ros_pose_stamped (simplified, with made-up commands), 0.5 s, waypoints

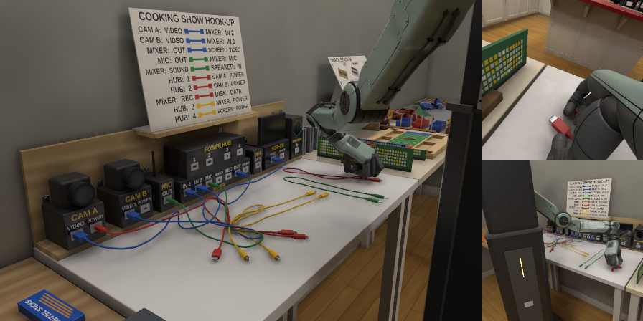R -211 -560 5, -29 -17 -94, -51 86 0, 19, tips 22 29 129, 23 83 131, 7 52 90, -14 49 79. Base. Camera 624 500 426, -33 -90 -27, -94 35 -1
pose: {position: {x: -0.2112, y: -0.5601, z: 0.0049}, orientation: {x: 0.261, y: -0.950, z: 0.045, w: 0.167}}
gripper: {position: 0.0190}
thumb: {thumb_x: 0.0219, thumb_y: 0.0294, thumb_z: 0.1289}
index: {index_x: 0.0227, index_y: 0.0828, index_z: 0.1307}
middle: {middle_x: 0.0074, middle_y: 0.0522, middle_z: 0.0900}
ring: {ring_x: -0.0136, ring_y: 0.0488, ring_z: 0.0794}
base: {forward: 0.0000, left: 0.0000, turn_left: 0.000}

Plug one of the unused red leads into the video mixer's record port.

pose: {position: {x: -0.2113, y: -0.5609, z: -0.0006}, orientation: {x: 0.262, y: -0.949, z: 0.046, w: 0.167}}
thumb: {thumb_x: 0.0218, thumb_y: 0.0290, thumb_z: 0.1289}
index: {index_x: 0.0227, index_y: 0.0826, index_z: 0.1307}
middle: {middle_x: 0.0074, middle_y: 0.0523, middle_z: 0.0901}
ring: {ring_x: -0.0136, ring_y: 0.0488, ring_z: 0.0795}
base: {forward: 0.0002, left: 0.0000, turn_left: 0.001}
